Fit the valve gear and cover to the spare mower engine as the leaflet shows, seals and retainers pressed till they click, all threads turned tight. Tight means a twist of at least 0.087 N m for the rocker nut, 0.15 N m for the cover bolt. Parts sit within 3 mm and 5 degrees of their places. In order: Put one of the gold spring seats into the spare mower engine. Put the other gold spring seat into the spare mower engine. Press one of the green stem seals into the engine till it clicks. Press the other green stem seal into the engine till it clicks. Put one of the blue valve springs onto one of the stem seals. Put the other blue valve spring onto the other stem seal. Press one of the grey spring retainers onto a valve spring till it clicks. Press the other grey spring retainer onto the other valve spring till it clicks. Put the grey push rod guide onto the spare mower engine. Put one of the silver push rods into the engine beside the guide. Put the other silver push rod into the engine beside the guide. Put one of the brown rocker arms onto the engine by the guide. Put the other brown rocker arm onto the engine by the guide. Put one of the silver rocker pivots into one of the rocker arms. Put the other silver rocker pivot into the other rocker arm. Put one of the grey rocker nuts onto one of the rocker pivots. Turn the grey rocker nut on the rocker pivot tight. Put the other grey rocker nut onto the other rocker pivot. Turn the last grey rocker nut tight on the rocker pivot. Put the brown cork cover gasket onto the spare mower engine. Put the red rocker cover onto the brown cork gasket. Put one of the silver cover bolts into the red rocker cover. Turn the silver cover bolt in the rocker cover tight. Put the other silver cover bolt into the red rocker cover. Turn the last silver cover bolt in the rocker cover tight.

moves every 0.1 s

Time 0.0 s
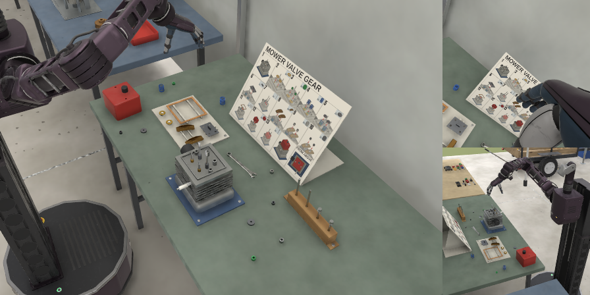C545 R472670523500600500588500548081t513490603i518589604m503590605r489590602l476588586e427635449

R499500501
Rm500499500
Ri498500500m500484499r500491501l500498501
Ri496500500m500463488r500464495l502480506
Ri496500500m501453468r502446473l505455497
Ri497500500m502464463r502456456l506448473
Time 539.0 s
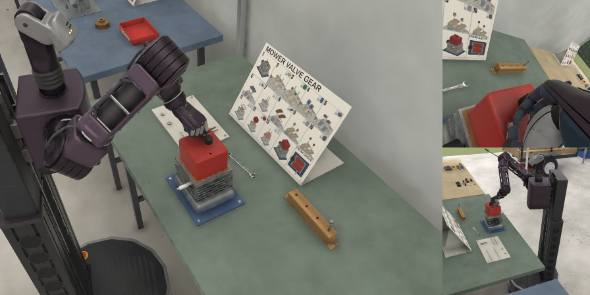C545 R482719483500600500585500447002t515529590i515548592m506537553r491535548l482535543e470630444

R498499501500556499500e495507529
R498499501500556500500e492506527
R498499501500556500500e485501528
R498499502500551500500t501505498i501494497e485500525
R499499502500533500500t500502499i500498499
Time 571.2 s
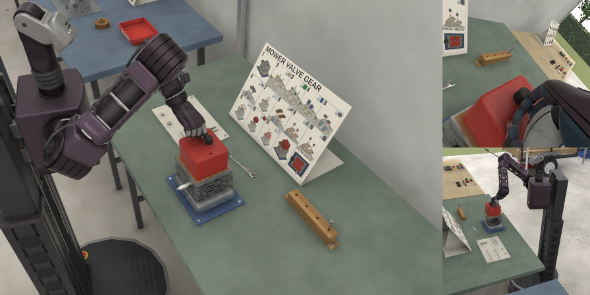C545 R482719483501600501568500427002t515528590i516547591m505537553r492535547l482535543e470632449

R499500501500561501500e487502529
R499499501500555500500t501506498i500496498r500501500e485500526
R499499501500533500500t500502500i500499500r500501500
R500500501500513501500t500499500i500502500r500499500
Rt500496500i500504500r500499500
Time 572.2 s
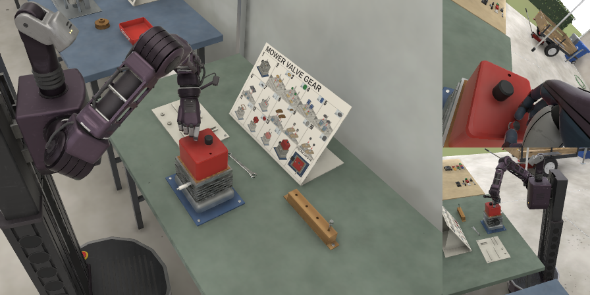C545 R482719483500600500505500400008t515524591i515553591m505537556r492534549l482535544e466633458

R499500499500473500500m500500505l500499503e505498490
R500500499500453500500m500500504l500500503e512500479
R500500500500442500500m500500502r500500502l500500502e517502471
R501499501500440500500m500500502e506493474
R501499501500440499500l500500501e496484476
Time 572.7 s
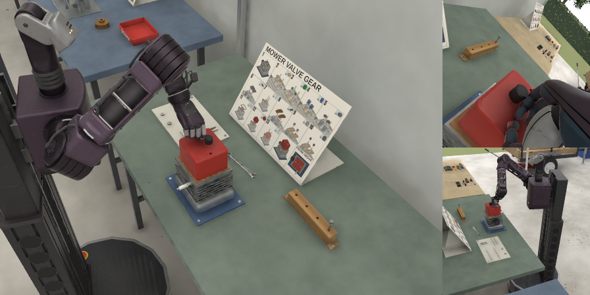C545 R482719483500600500570500428008t515525591i515552591m505537561r492533554l482534548e470632449

R502500501500440499500i500502501r500500501l500500501
R503502501499440501500e511498457
R502501501499439501500i500502501l501499501e525514441
R501500501500439500500
R501499500501440500500
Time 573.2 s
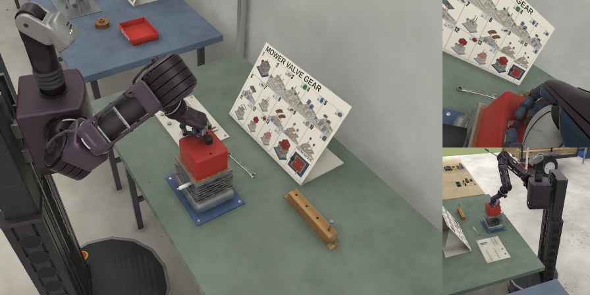C545 R482719483500600499599500512008t515525591i515554592m505537562r492533555l482533550e475633428

R500500501500440500500e511522435
R499500502500442500500e509528440
R500501501500447500500
R500501501500452501500i500499500
R500499502500459501500e490483501
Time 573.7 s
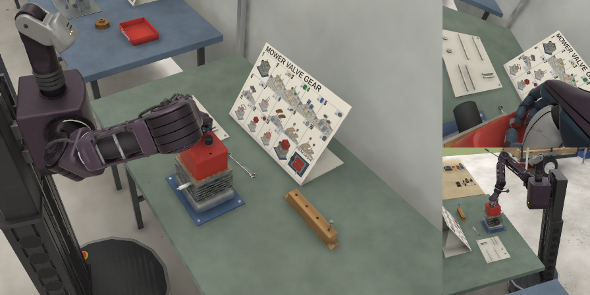C545 R482720483500600499539501592009t515525591i515554592m505537562r492533555l483533550e477640405

R501498503501468500500e496492502
R502498503501474499500e508517489
R501500502501476499500
R500500500500475500500e519549478
R499500500500480500500
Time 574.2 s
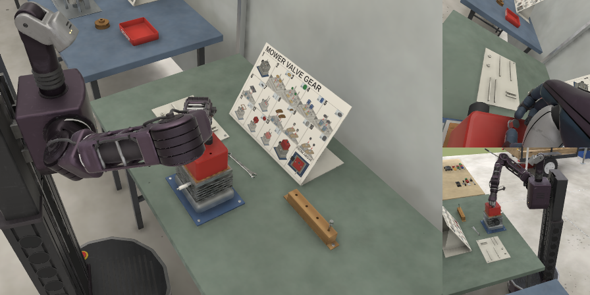C545 R483719484501600500493500600008t515525591i515554592m505537562r492533555l483533550e481648401

R499500501500489500500
hold
R498500501
hold
R499500500500499500500
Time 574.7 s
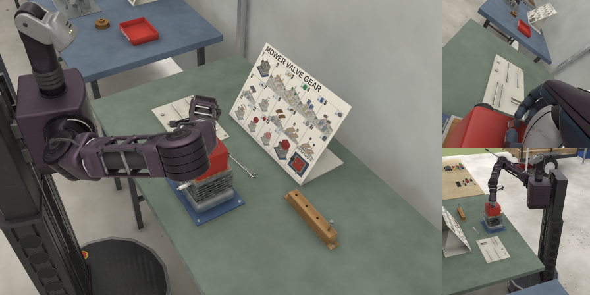C545 R483719484500600500483500599008t515525591i515554592m505537562r492533555l483533550e482653399

R499500501500495500500
R499500501500492501500
R499500501
hold
hold
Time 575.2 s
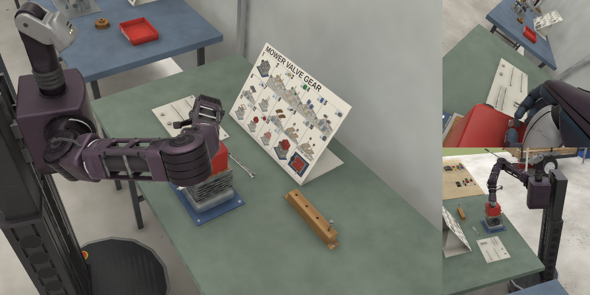C545 R483719484499600501476499597008t515525591i515554592m505537562r492533555l483533550e484656399

Rt500505500i501495500
hold
Ri500495500
Ri500495500
Rt500499498i500497498
Rt500503497i501494496m500500499r500501498l500500499
Rt501507495i502492494m500500497r500500497l500500498
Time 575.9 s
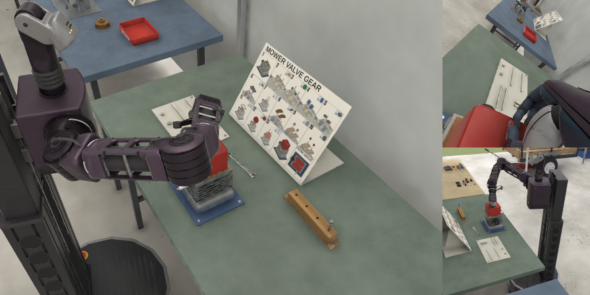C545 R482719484499600501476499597003t515528590i515549593m505537562r492533555l483533550e484656399

R499500500t501507497
R499500500500501500500t501507497i502491495m500500497r500500498l501500498
R499500500499511500500m500500497r500500498l501500498
R499500500499521499500r500500498e489469506
R499500499499528499500m500500497r500500498l500500498
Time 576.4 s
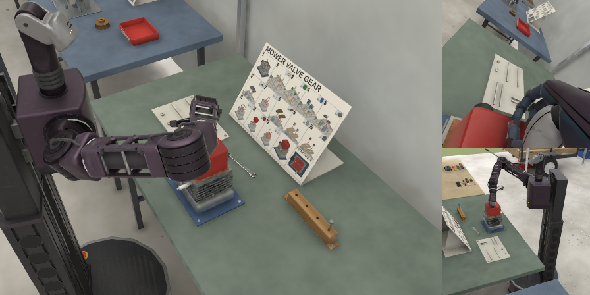C545 R483719484500600500489500599002t515529589i517549592m505537557r492533551l483533547e482651400

R499500499500530500500r500500498l500500498e483459515
R498500499500529500500e492483506
R498500499500529500500m500500498r500501498l500501498e503508496
R499500499500530500500
R499500499500537500500
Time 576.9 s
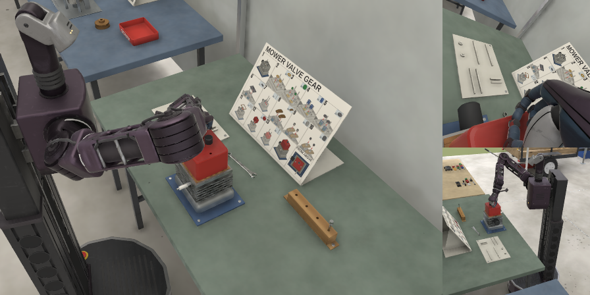C545 R483719484499600500538500593002t514529589i517549592m505537554r492534549l482534544e480645402

R499500499500545499500i500490495m500501499r499501499l500501499
R499500499500553499500
R498499499500555500500e502484549
R498499500500555500500e488464564
R498500500499555499500t501507498r500501499e476457570
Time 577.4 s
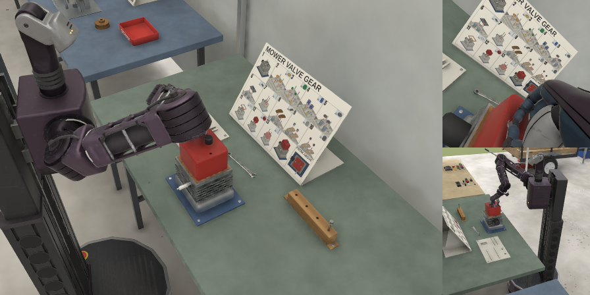C545 R483719483499600500594501534002t515529590i515548592m505538553r491535548l482535543e481641420

R498499500499555499500e472466567
R498499500499555500500e473477558
R498499500500555500500e474484552
R498500500500556499500
R498500501500555499500e498510528
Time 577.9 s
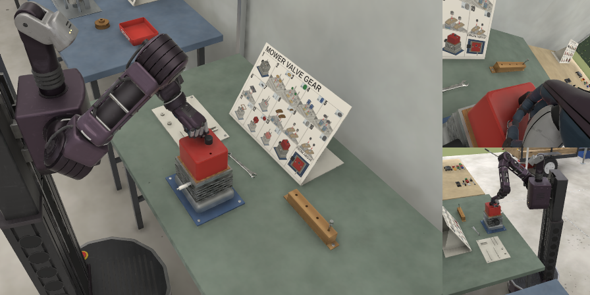C545 R482719483500600500583500445002t515529591i515548593m505538553r491536547l482535543e469630447

R499500500500555500500e499511523
R499500500500554501500e492505524
R499500501500554500500t501507497r500501500e486500526
R499500501500542500500t501504499i501496498e489500519
R500500501501522500500t500501500i500501500r500499500
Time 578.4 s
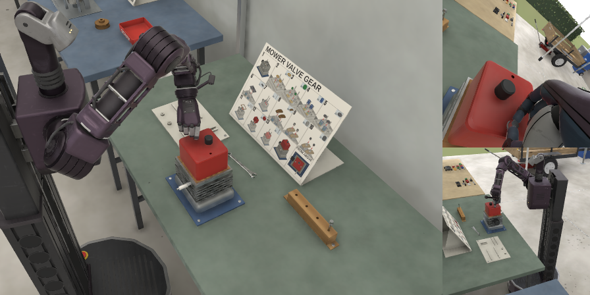C545 R481719483500600499511499401002t515528591i515547592m505538553r492536547l482535543e465633458

Rt500498500i500503500r500499500
Rt500496500i499505500
Rt500496500
Rt500497500
Rt501500500i499503500m500499503r500500501l500500501
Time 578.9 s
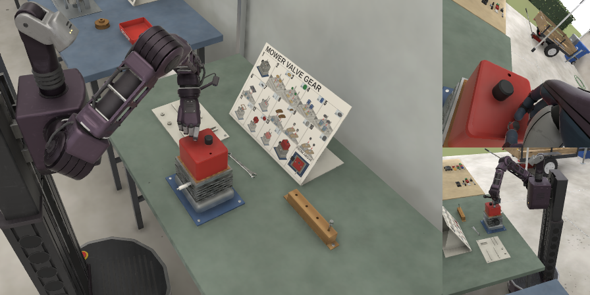C545 R482719483500600500505500400009t514524591i515552593m505538553r492535547l482535543e465633458

Rt500501500i500502500m500499506r500499503l500499503
R499500500500486500500i500501499m500499506l501498504e503499495
R500500499500464500500m500500505r500499506l500499504e508499485
R500500499500447500500m500500504e514501475
R500499500500441500500l500500503e513499471
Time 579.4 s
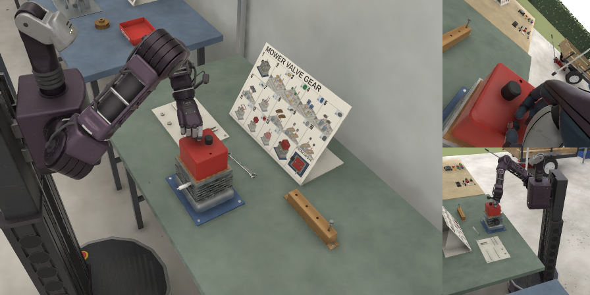C545 R482720483500600500544500410009t515525591i515554592m505536560r492534553l482533547e468633453

R501499501500441500500r500500502e501489476
R501499501500440500500e495483476
R503501502500440500500
R504502501500439501500i500503501e518505450
R502501500500440501500e528520436
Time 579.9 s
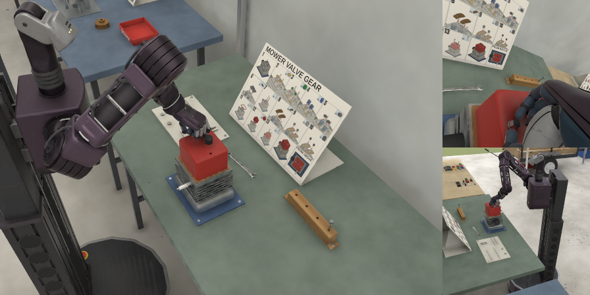C545 R482719483500600499599500490008t515525591i515554592m505536562r492534555l482533550e471629438

R501500500501440500500i500501500
R500500501501441500500i500499500
R499500502500440500500i500499500e509523438
R500500502500444500500e506525446
R501500501500450500500
